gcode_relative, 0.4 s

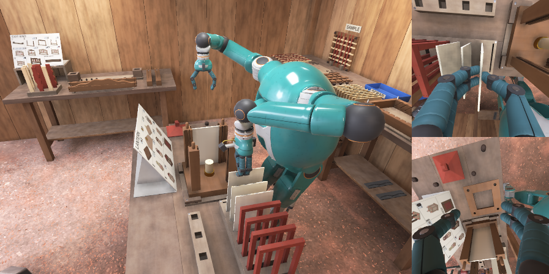R 357 -280 292, 0 1 -100, -99 15 0, 73, tips 0 -46 146, 12 45 146, -12 45 146. L 344 322 200, -1 0 -100, 2 -100 0, 0, tips 0 8 144, 12 -7 146, -12 -7 146. Base. Camera 599 964 766, -17 -83 -53, -98 20 -1

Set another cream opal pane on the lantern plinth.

T1 G91 G1 X0.0 Y0.0 Z0.0 A0.0 B0.0 C0.0 S73.7
T2 G91 G1 X7.5 Y-3.7 Z74.0 A-1.3 B0.2 C12.6 S0.0
